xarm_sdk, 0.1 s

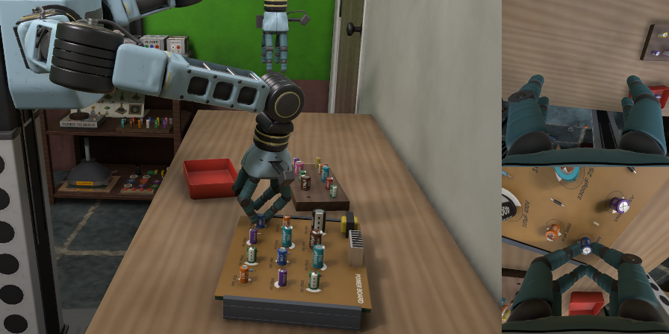R 453 -379 59, -12 14 -98, -95 -30 8, 7, tips 18 -10 128, 19 13 130, -19 5 127, -19 -4 127. L 543 177 232, 0 0 -100, 0 -100 0, 112, tips 19 66 131, 19 -66 131, -19 -66 131, -19 66 131. Base. Camera 359 -1288 480, 8 93 -35, 100 -8 2
right.set_servo_cartesian([452.8, -379.4, 59.3, 175.6, 9.6, -73.1])
right.set_gripper_position(57)
right.move_thumb(18.4, -10.3, 128.1)
right.move_index(18.6, 13.4, 130.4)
right.move_middle(-18.6, 4.5, 127.1)
right.move_ring(-18.6, -4.5, 127.1)
left.set_servo_cartesian([543.1, 176.8, 232.3, -179.9, 0.1, 0.0])
left.set_gripper_position(850)
left.move_thumb(18.6, 66.1, 131.0)
left.move_index(18.6, -66.1, 131.0)
left.move_middle(-18.6, -66.1, 131.0)
left.move_ring(-18.6, 66.1, 131.0)
base.move(0.0, 0.0, 0.0)

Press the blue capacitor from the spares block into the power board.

right.set_servo_cartesian([452.5, -379.2, 59.9, 175.7, 9.8, -73.0])
right.set_gripper_position(0)
right.move_thumb(18.4, -1.9, 124.2)
right.move_index(18.6, -0.2, 122.9)
right.move_middle(-18.6, -5.9, 120.1)
right.move_ring(-18.6, 6.0, 120.1)
left.set_servo_cartesian([543.1, 176.9, 232.0, -180.0, 0.1, 0.0])
base.move(0.0, -0.1, 0.0)
